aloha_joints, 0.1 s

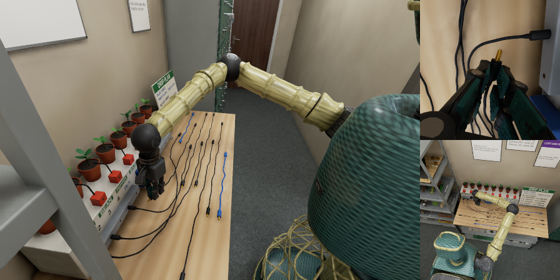R joints 108 20 68 95 -74 -74 -2, 749 52 103, 0 0 -100, 95 -32 0, 12. Torso joints 562. Base. Camera 488 494 652, 13 -82 -55, -98 -17 3
[1.893, 0.351, 1.193, 1.653, -1.285, -1.297, -0.037, 0.11, 0.562, 0.000, 0.000, 0.000]

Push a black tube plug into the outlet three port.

[1.904, 0.312, 1.177, 1.640, -1.267, -1.271, 0.241, 0.00, 0.564, 0.000, 0.000, 0.000]
